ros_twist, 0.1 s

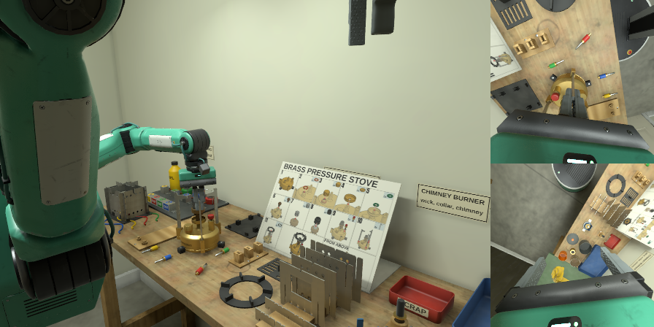R 402 -533 602, 0 0 -100, 65 76 0, 110. L 491 133 168, 1 1 -100, -93 38 0, 4. Base. Camera 36 -802 548, 55 80 -23, 82 -57 -4

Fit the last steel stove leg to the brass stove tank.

right_twist: {linear: {x: 0.000, y: 0.000, z: 0.000}, angular: {x: 0.00, y: 0.00, z: 0.00}}
right_gripper: {position: 0.110}
left_twist: {linear: {x: -0.001, y: -0.002, z: -0.011}, angular: {x: 0.00, y: 0.00, z: 0.00}}
left_gripper: {position: 0.000}
cmd_vel: {linear: {x: 0.000, y: 0.000}, angular: {z: 0.00}}
